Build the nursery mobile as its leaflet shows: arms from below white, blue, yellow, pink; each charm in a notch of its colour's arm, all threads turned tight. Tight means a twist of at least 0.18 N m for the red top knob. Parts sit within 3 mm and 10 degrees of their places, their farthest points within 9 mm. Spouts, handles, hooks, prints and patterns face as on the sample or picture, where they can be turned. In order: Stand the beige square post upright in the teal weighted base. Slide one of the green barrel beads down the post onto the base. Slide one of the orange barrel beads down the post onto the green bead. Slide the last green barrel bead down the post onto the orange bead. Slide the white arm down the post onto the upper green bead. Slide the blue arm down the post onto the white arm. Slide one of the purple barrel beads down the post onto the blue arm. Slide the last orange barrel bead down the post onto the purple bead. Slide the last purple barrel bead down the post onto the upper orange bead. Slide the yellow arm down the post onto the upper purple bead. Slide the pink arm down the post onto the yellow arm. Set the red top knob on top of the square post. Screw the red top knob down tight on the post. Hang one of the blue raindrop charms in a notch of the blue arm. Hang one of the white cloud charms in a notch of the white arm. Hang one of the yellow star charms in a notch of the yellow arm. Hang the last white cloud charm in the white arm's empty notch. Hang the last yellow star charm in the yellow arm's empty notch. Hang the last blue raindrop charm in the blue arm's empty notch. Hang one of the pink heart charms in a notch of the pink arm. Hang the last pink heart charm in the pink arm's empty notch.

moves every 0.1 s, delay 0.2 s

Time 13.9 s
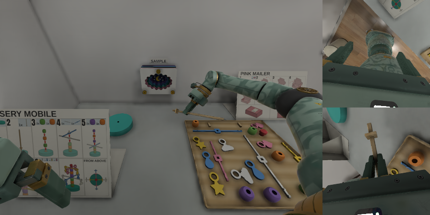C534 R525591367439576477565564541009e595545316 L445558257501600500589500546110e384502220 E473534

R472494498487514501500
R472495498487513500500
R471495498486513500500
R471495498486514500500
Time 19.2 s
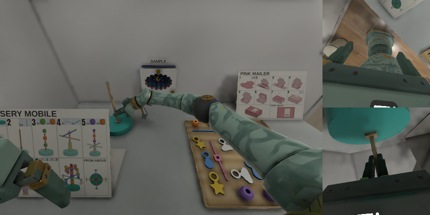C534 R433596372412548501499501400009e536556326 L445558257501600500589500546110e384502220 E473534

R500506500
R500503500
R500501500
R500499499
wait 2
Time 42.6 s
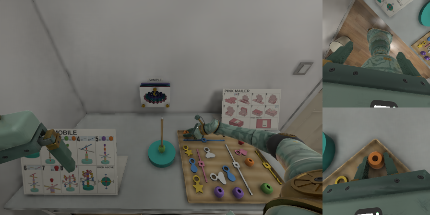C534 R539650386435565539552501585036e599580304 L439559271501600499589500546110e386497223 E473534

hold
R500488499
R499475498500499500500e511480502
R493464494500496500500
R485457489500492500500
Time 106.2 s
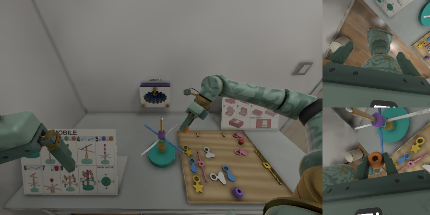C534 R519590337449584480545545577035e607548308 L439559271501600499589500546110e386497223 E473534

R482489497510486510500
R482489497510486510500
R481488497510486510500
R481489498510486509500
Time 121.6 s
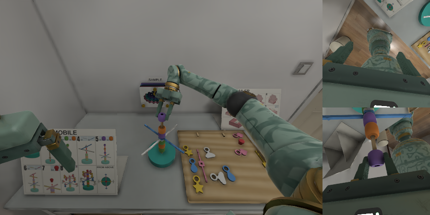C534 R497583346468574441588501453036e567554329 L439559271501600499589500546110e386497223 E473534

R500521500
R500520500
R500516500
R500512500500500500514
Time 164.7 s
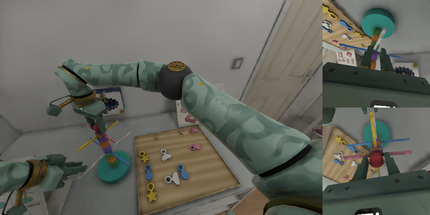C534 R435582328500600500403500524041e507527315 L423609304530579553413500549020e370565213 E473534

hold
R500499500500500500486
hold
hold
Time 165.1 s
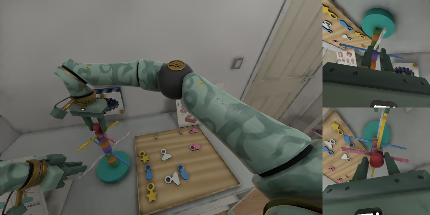C534 R435582328500600500401500512038e507527315 L423609304530579553413500549020e370565213 E473534

hold
R501500499500504501495
R501500499500524500500
R500500500500545500500e500505501
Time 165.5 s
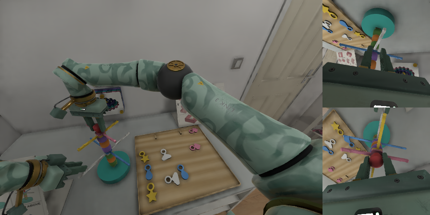C534 R435582328500600500401500513031e507527315 L423609304530579553413500549020e370565213 E473534

R500500500500555500500
R500499500500556500500
R501499500500557500500
R501499500500557500500
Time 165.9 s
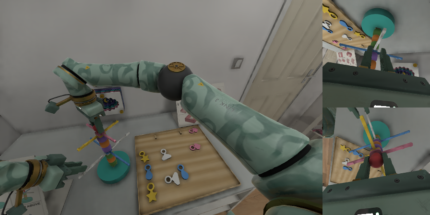C534 R435582328500600500435500576031e507528315 L423609304530579553413500549020e370564213 E473534

R501499499501557500500e501506502
R500499499501557500500
R500499500500558500500
R500499500500558500500
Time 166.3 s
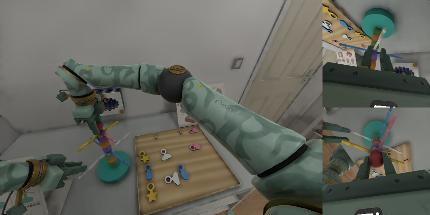C534 R435583328500600500502500600031e507531316 L423609304530579554413500549020e370565213 E473534

R501499499501557499500
R501499499501557499500
R501499499500557500500
R501499500500557500500e498507501
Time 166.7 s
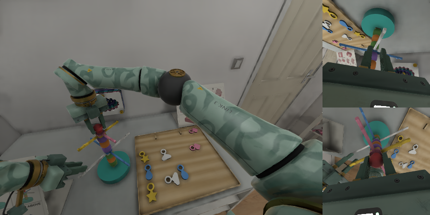C534 R435583328500600500576500565031e507533316 L423609304530579553413500549020e370565213 E473534

R500499500500557500500
R500499499500557499500
R500499499500557499500
R501499499500557500500
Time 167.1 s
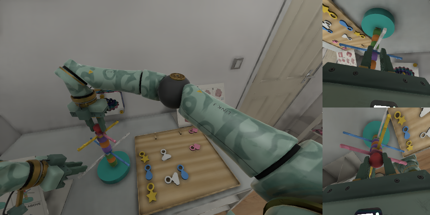C534 R435583328499600500599501487031e507535317 L423609304530579553413500549020e370565213 E473534

R501499499500557500500
R501499499500557500500e499510501
R500499499500557500500
R500499499500557500500
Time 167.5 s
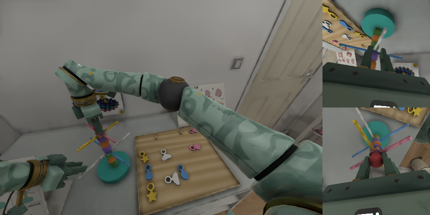C534 R435583328499600500548500412031e507539317 L423609304530579553413500549020e370565213 E473534

R500499499500557500500
R501499499500554500500
R501499500500534500500
R501499500500513500500
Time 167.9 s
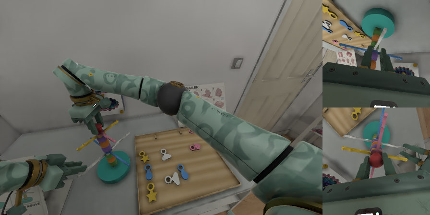C534 R435582328500600500478500402031e506541317 L423609304530579553413500549020e370564213 E473534

hold
hold
R500499499500500500510
hold
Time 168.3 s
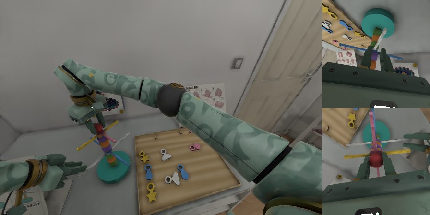C534 R435582328500600500458500409031e506542317 L423609304530579553413500549020e370564213 E473534

hold
hold
R501499500500496500500
R501499500500476500500
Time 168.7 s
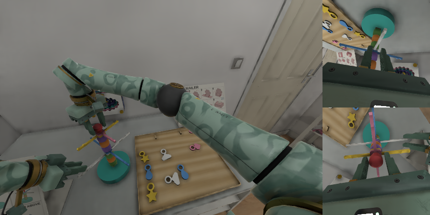C534 R435582328500600500458500409041e506542317 L423609304530579553413500549020e370564213 E473534

R501499500500455500500
R500500500500445500500
R500500499500444500500
R500499499500443500500e500495499
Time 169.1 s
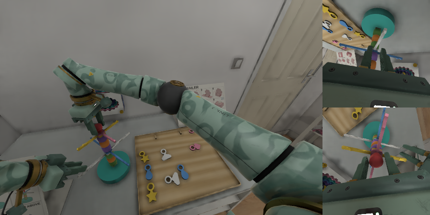C534 R435582328500600500511500401041e507539317 L423609304530579553413500549020e370564213 E473534

R501499500500443500500
R501499500500443500500
R501500500500443500500
R500499499500443500500
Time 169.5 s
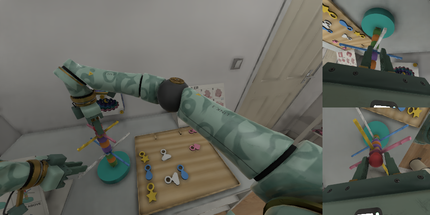C534 R435583328500600500581500441041e507537317 L423610304530579554413500549020e370565214 E473534

R500500499500443500500
R500499499500443500500
R501499500499443500500
R501499500499443500500
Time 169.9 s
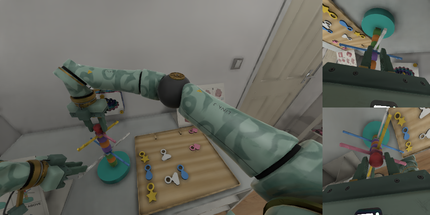C534 R435583328500600500598500520041e507534317 L423610304530579553413500549020e370565214 E473534

R500500500500443501500e501499501
R500500499500443501500
R501499499500443500500
R501499500500443500500
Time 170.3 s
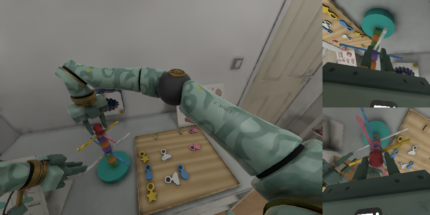C534 R435583328500600500550500586041e507532317 L423609304530579553413500549020e370565213 E473534

R500499500500443500500
R500499500500443500500
R500499500500443500500
R501500499499443500500
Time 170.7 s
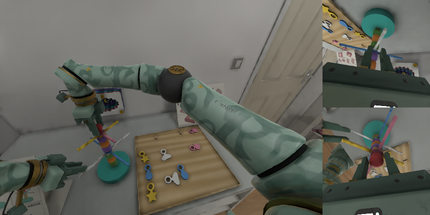C534 R435583328500600500470500595041e507530316 L423609304530579554413500549020e370565214 E473534

R500500499499443500500
R500499500500443500500
R500499500500447501500
R501499499500466500500
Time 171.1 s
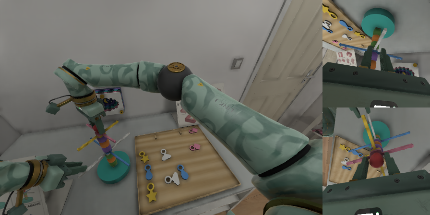C534 R435583328500600500409500542041e507528315 L423609304530579553413500549020e370565213 E473534

R501500500500487500500
hold
R500500499500500500486
hold
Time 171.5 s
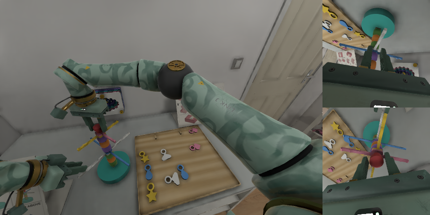C534 R435583328500600500401500512041e507527315 L423609304530579553413500549020e370565214 E473534

hold
R501499500
R501499500500504500500
R501499500500524500495e500506502
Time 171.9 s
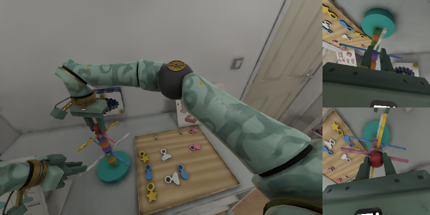C534 R435583328500600500401500512031e507527315 L423609304530579553413500549020e370565213 E473534

R501499499500545500500
R500499500500555500500
R500499499500557500500
R500499499500557500500
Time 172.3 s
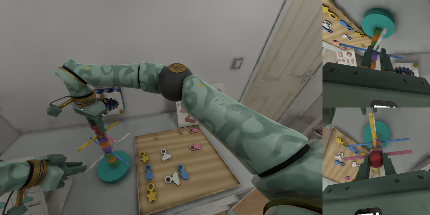C534 R435583328500600500415500553031e507529316 L423609304530579553413500549020e370565213 E473534

R501499499500557500500
R501499500500557500500
R501499500500557500500
R501499499500557500500
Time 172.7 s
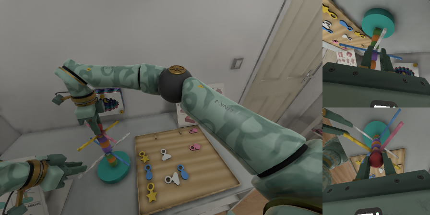C534 R435583328500600500482500598031e507530316 L423609304530579553413500549020e370565213 E473534

R501499499500557499500
R500499499500557499500
R500499499500557500500
R501499499501557500500e499508502
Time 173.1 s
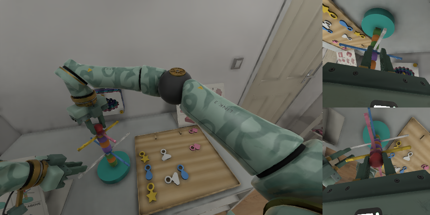C534 R435583328500600500569500573031e507532316 L423609304530579553413500549020e370565213 E473534

R501499500501557500500
R500499500500557500500
R500499499500557500500
R500499499500557500500
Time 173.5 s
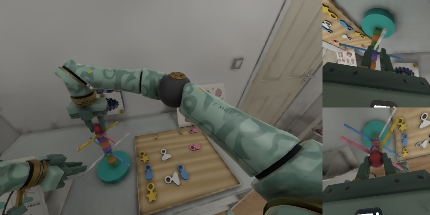C534 R435583328499600500600501498031e507535317 L423609304530579553413500549020e370565213 E473534

R501498499500557500500
R501498500500558500500
R501498499500558500500
R500498499500557500500
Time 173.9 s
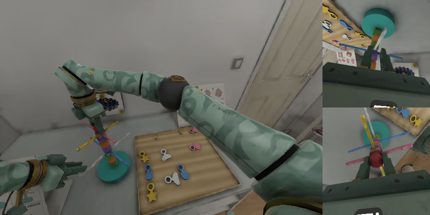C535 R435583328500600500565500424031e507538317 L423609304530579553413500549020e370565213 E473534

R500498499500557500500e497509499
R500498499500557500500
R501498499500553500500
R501498499500534500500
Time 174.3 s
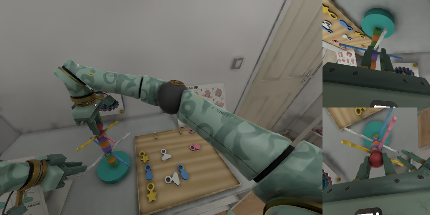C535 R435583328500600500487500401031e506541317 L423609304530579553413500549020e370565213 E473534

R501498499500513500500
hold
hold
hold
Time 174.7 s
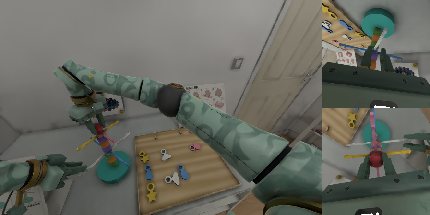C534 R435583328500600500458500409031e506542317 L423609304530579553413500549020e370565213 E473534

hold
hold
R500497499
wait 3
R501497499500500500510
hold
R501498499
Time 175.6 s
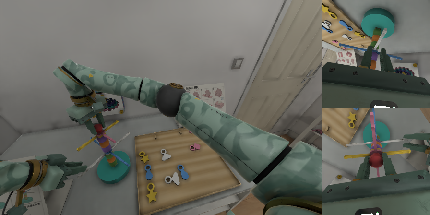C535 R435583328500600500458500409032e506542316 L423609304530579553413500549020e370565213 E473534

hold
R500500500500487500500
R500500499500465500500
R501499499500450500500
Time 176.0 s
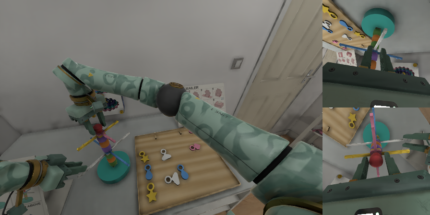C534 R435582328500600500458500409041e506542317 L423609304530579554413500549020e370565213 E473534

R501499500500444500500
R501499500500443500500
R501500500499443500500
R500500500499443500500
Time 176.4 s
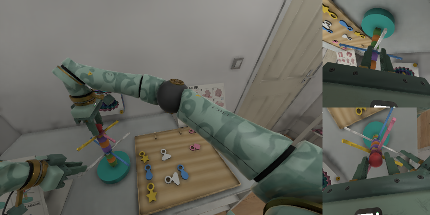C534 R435582328500600500531500405041e507538317 L423609304530579553413500549020e370565213 E473534

R500500500500443500500e502498500
R500499499500443501500
R501499500500443500500
R501499500500443500500
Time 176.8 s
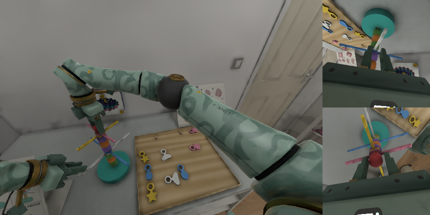C534 R435582328500600500591500459041e507536317 L423609304530579553413500549020e370565213 E473534

R500499499500443500500
R500499499500443500500
R500500500499443500500
R501500500499443500500
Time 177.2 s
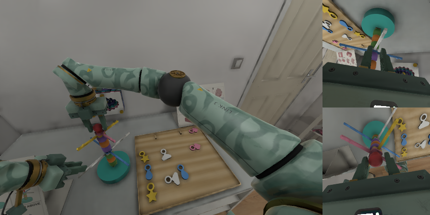C534 R435582328500600500592500540041e507532316 L423609304530579554413500549020e370564213 E473534

R501499499500443501500
R501499499500443501500
R500499500500443500500
R500499500500443500500
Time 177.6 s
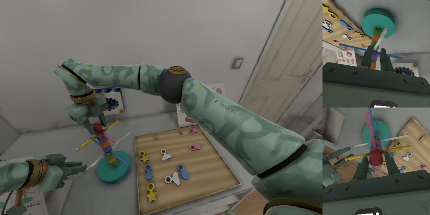C534 R435582328500600500531500595041e508530316 L423609304530579553413500549020e370564213 E473534

R500499499499443500500
R501499499499443500500
R500499500500443500500e500500499
R500500500500443500500
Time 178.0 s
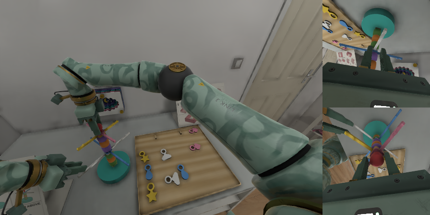C534 R435582328500600500451500587041e507528315 L423609304530579553413500549020e370564213 E473534

R500500500500443500500
R501500500500455500500
R501499499500478500500
R501499499500494500500
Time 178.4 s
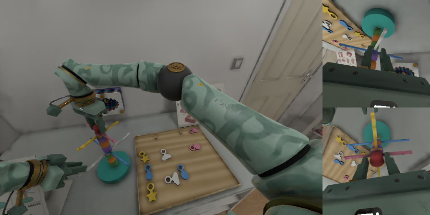C534 R435582328500600500405500532041e507528315 L423609304530579554413500549020e370565214 E473534

hold
R500500500500500500486
R500500500
hold
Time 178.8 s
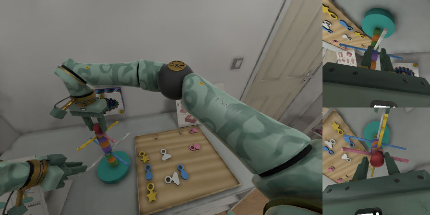C534 R435582328500600500401500512041e507527315 L423609304530579553413500549020e370565214 E473534

hold
R500500500500513500495
R500500500500535500500
R500500499500551500500
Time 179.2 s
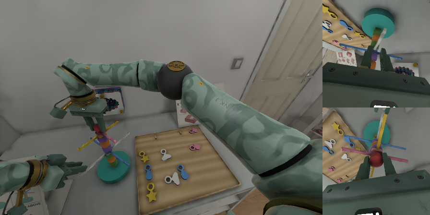C534 R435582328500600500401500514031e507527315 L423609304530579554413500549020e370565214 E473534

R501500499500556500500
R501500500500557500500
R501500500500557500500
R501500500501557500500
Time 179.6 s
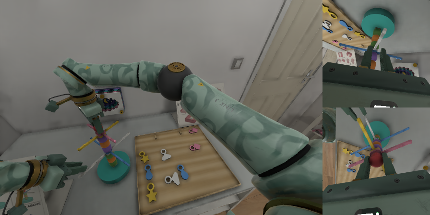C534 R435582328500600500443500582031e507529316 L423609304530579553413500549020e370565214 E473534

R501500499501558500500e500508503
R500500499500558500500
R500500500500557500500
R500500500500557500500
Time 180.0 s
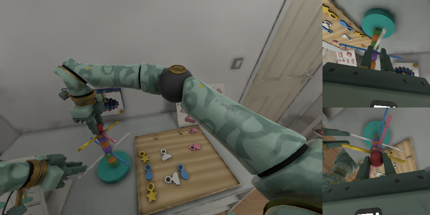C534 R435582328499600500524500597031e508531316 L423609304530579553413500549020e370564213 E473534

R500499499500557499500
R500499499500557499500
R501499499501557499500
R501499500501557500500
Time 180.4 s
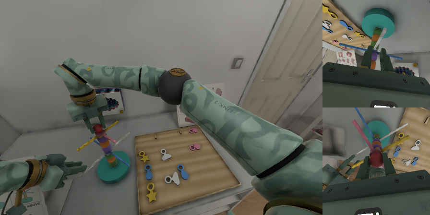C534 R435582328500600500582501557031e507532316 L423609304530579553413500549020e369564213 E473534

R501499500500557500500
R501499500500557500500
R501499499500557499500e499510500
R500499499500557499500
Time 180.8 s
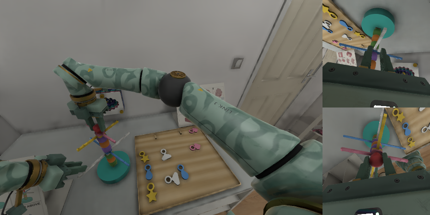C534 R435582328499600500594501467031e508535317 L423609304530579553413500549020e370564213 E473534

R500499499500558500500
R501499499500558500500
R501499499500557500500
R500499499500557500500
